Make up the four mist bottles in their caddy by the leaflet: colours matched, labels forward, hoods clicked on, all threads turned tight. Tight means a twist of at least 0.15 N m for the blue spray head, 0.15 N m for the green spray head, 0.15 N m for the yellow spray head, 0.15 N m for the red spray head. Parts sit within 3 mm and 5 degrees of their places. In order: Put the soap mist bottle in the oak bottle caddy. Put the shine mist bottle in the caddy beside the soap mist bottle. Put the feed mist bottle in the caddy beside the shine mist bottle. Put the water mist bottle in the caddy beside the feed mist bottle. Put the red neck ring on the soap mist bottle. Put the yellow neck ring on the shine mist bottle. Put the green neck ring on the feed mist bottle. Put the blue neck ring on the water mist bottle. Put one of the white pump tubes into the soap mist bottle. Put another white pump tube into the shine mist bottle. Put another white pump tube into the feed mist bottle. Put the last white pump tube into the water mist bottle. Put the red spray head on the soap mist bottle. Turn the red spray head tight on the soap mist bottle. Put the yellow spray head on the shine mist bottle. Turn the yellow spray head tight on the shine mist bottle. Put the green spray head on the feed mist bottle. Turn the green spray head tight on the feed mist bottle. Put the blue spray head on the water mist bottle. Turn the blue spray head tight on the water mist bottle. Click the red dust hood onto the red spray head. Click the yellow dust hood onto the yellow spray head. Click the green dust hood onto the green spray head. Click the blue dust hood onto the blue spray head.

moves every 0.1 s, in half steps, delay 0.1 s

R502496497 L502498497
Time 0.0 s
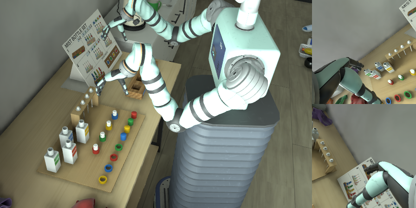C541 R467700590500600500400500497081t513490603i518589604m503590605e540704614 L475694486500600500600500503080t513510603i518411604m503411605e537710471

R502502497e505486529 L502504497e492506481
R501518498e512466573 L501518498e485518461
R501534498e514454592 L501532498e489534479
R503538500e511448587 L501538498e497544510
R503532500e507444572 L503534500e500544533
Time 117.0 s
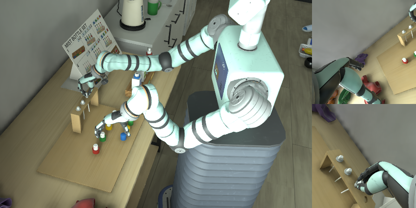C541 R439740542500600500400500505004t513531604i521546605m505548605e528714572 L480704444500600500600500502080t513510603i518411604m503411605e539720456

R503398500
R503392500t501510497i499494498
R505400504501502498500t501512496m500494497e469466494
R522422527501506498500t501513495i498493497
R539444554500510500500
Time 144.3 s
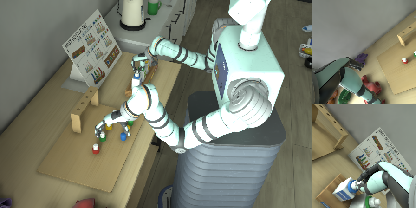C541 R495744591495600505405494530004t512530605i520546606m505547605e586730597 L480704444500600500600500502080t513510603i518411604m503411605e539720456

hold
Rt500510497i499495498m500494497
hold
Rt500507498i499496499m500495498
Rt500503499i500499499m500498499
R501496498t500499500i500501500m500501500
R501494498t500499500i500502500m500502500
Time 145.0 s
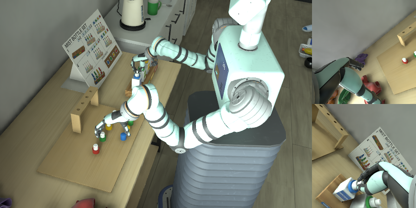C541 R495744591495600505405494530005t512529604i520546605m505548605e586730597 L480704444500600500600500502080t513510603i518411604m503411605e539720456

R502490497t500498500i500502500m500502500
R501476496t500498500i500503500m500503500
R498462486500496500500t500494500i500507500m500506500
R484464452500492500500t501489500i500512500m500511500
R470476418498490499500t501486500i500515500m500514500
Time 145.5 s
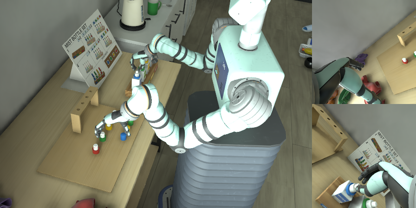C541 R493738586495600505404494527018t512524605i520553605m505554605e580730595 L480704444500600500600500502080t513510603i518411604m503411605e539720456

R461488394498488499500t501490500
R457498383498486499500
R457506380498484499500
R457510380498484499500m501501500
R457514380498484499500
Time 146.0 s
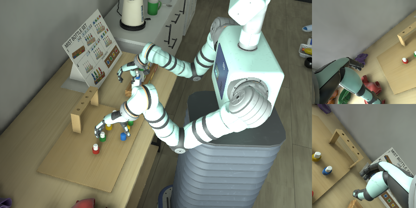C541 R481739555496600504401496515039t513514605i520565605m505565605e563733579 L480704444500600500600500502080t513510603i518411604m503411605e539720456

R458516381496484499500e443492453
R457518383496484499500e439482465
R457522383498484499500e431474474
R457524383498484499500e428466475
R457526383496484499500e426458475
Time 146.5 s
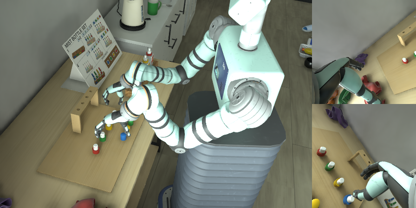C541 R469745522498600503400498500039t513513605i520565605m506565605e545728568 L480704444500600500600500502080t513510603i518411604m503411605e539720456

R457530386496484499500e421448474
R459534390496484499500e420440466
R462538396496486499500e437446448
R465540409496488499500e456456433
R476538436496490499500
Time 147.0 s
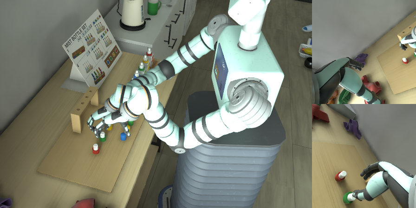C541 R457756492500600501401500487039t513513605i520565605m506565605e527714554 L480704444500600500600500502080t513510603i518411604m503411605e539720456

R487532465497492500500
R495516486
R500504500
hold
hold
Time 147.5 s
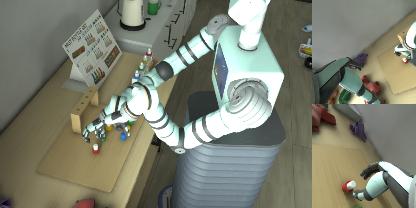C541 R456760488500600500401500483039t513513605i520565605m506565605e525712550 L480704444500600500600500502080t513510603i518411604m503411605e539720456

R503522492
R504548488
R505554491
R504548498
R502526501
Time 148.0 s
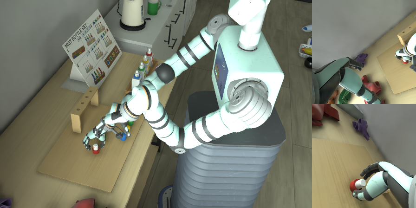C541 R456772486500600500401500483039t513513605i520565605m506565605e527712545 L480704444500600500600500502080t513510603i518411604m503411605e539720456

L503496502
R503498502
hold
Rt500503500i500497500m500497500
Rt500505500i500495500m500495500
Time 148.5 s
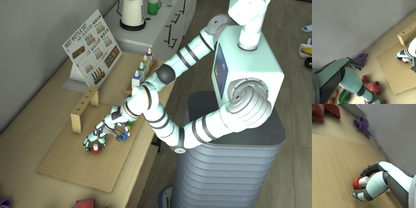C541 R456773486500600500401500483038t513514605i520564605m506565605e527712545 L480704444500600500600500502080t513510603i518411604m503411605e539720456

Rt500505500i500495500m500495500
Rt500505500i500495500m500495500
Rt500504500i500495500m500495500
Rt500504500i500495500m500495500
Rt500499500i499500500m500495500
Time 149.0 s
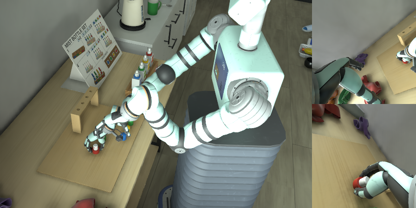C541 R456773486500600500401500483026t513519605i520558606m506558606e527712545 L480704444500600500600500502080t513510603i518411604m503411605e539720456

Rt500504499i499498499m500498499
Rt501511498i499496499m499496498
Rt501518495i499492498m499495497
R502492501t501518495m499493497
R503472500500496500500i499491498
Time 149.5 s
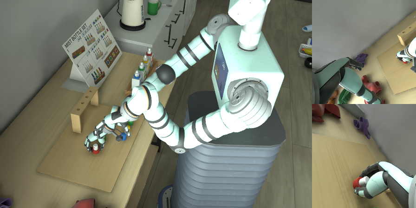C541 R456773486500600500401500483023t513521604i520557605m505557605e527712545 L480704444500600500600500502080t513510603i518411604m503411605e539720456

R503448502500492500500m500492498
R509428525500486500500m500492497e491502557
R517418549500478500500e493504583
R529426576498474499500e504508605
R535438598498472499500e513504617
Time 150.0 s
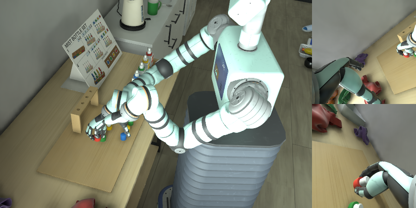C541 R459755495499600500405499468023t513521604i520557605m505557605e526714563 L480704444500600500600500502080t513510603i518411604m503411605e539720457

R539450609501472498500e521496623
R539456612501472498500
R541464613501472498500
R540468615500472497500
R540470615500472497500
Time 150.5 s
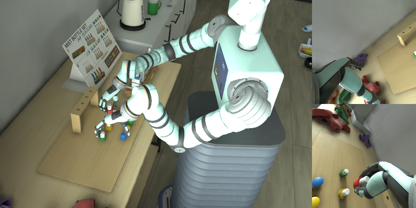C541 R469744526499600500417499444023t513521604i520557605m505557605e535709596 L480704444500600500600500502080t513510603i518411604m503411605e539720457

R541472616501472498500
R541476616501472498500
R541478616500472497500
R541478616500472497500e564446570
R541480616500472497500e564448558
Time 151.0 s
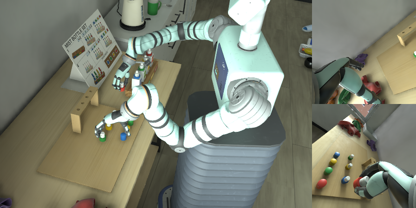C541 R480738558499600500435499424023t513521604i520556605m505557605e552695621 L480704444500600500600500502080t513510603i518411604m503411605e539720457

R540482618501472498500e564450548
R540484618501472498500t500515496e559454538
R542486619501472498500e553460529
R540486618501472498500
R541488616501472498500
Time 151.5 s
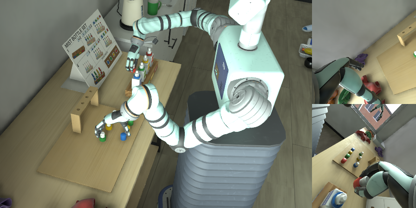C541 R491734590499600500458500409023t513521604i520556605m505557605e568683631 L480704444500600500600500502080t513510603i518411604m503411605e539720456

R543490617500472497500
R542490619501472498500
R542494619501472498500
R542496619501474498500
R541498616501474498500
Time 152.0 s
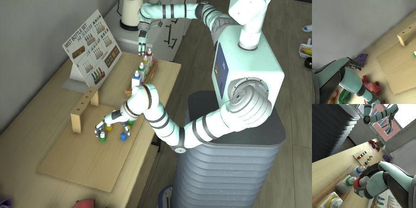C541 R502733623499600499483499401023t513521604i520556605m505557605e573678634 L480704444500600500600500502080t513510603i518411604m503411605e539720456

R541504610501474498500
R538512598503476500500
R527520567503482500500
R516522535504490498500
R507514513
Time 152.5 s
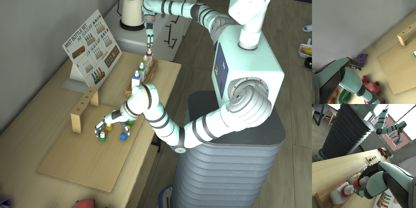C541 R509737645499600499502499400023t513521604i520556605m505557605e567680632 L480704444500600500600500502080t513510603i518411604m503411605e539720456

R503502502501498498500
R503496500
hold
R504498498
R504502498
R503506500
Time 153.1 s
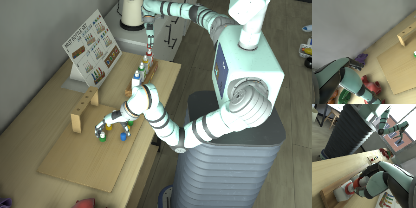C541 R510738646500600500503500400023t513521604i520556605m505557605e566681631 L480704444500600500600500502080t513510603i518411604m503411605e539720456

R501508498
R502508497
R502506497502500501500
R503506500
R503506500
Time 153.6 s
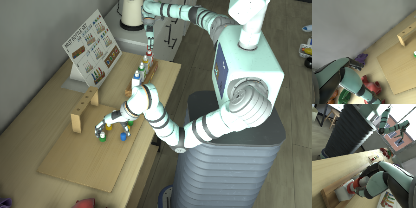C541 R510741646500600500503500400023t513521604i520556605m505557605e565683631 L480704444500600500600500502080t513510603i518411604m503411605e539720456

R502508497
R502508497
R502508497
R502496497t499516496i499491498m501493499
hold
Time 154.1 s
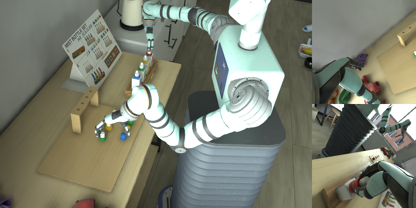C541 R510743645500600500503500400022t513521604i520555605m505556604e565684630 L480704444500600500600500502080t513510603i518411604m503411605e539720456

hold
hold
hold
R504494498t503516496i498492497m499492497
hold
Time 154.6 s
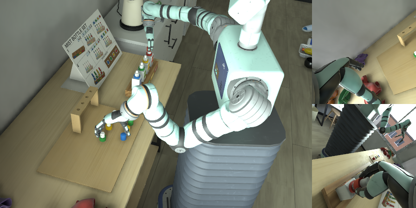C541 R510743646500600500503500400023t510521604i520555605m506557606e565683631 L480704444500600500600500502080t513510603i518411604m503411605e539720456

R502490497
R502488497
R502496497
R502504497
R501508498
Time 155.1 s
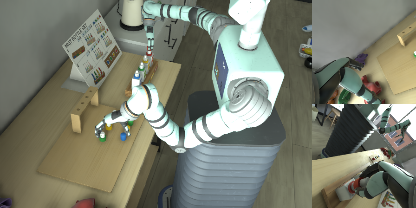C541 R510742646500600500503500400023t512521604i520555605m505557605e565683631 L480704444500600500600500502080t513510603i518411604m503411605e539720456

R501508498
R502508497
R502504497
hold
hold
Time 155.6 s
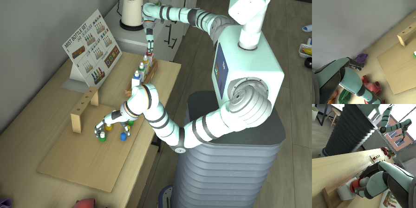C541 R510745646500600500503500400023t512521604i520555605m505557605e564685630 L480704444500600500600500502080t513510603i518411604m503411605e539720456

Re495512496
Re496524492
Re497532488
Re492536484
Rt503516496e489536481
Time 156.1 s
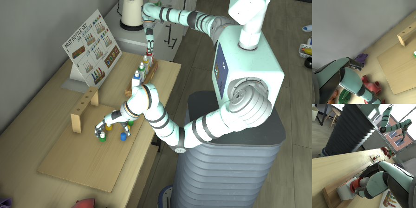C541 R510745646500600500503500400023t512521604i520555605m505557605e564691628 L480704444500600500600500502080t513510603i518411604m503411605e539720456

R502498497500502500500e489534481
R502498497500532500500e519534489
R504498495500574500500
R504498495500600500500
R502498497500606500500e594546484
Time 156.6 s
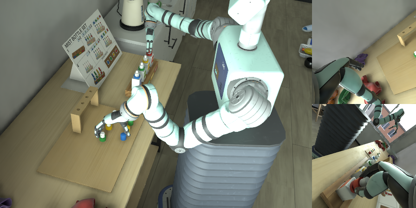C541 R510745645500600500467500406023t513521604i520556605m505557605e576701625 L479704444500600500600500502080t513510603i518411604m503411605e539720456

R502498497500606500500
R501498496499606502500
R499498494500606503500e571540464
R499498494500606503500
R498498496500606503500e540534462
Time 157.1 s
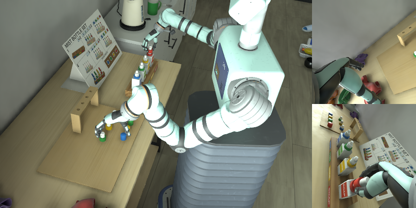C541 R510745645501600500402501478023t513521604i520555605m505557605e596711618 L480704444500600500600500502080t513510603i518411604m503411605e539720456

R497498495500604503500e515540461
R497498495502604501500
R497498495502606501500e464550452
R495498496502606501500e432564431
R495498496502606501500
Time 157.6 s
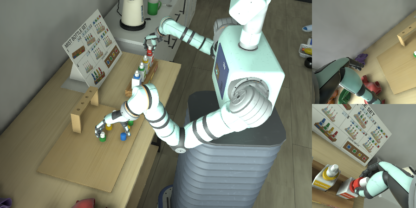C541 R509745645500600499429501571022t513521604i520555605m505557605e591724604 L480704444500600500600500502080t513510603i518411604m503411605e539720456

R495498496501606498500
R497496498501606498500
R497496498501606498500
R497496498501604498500
R497496498502604497500
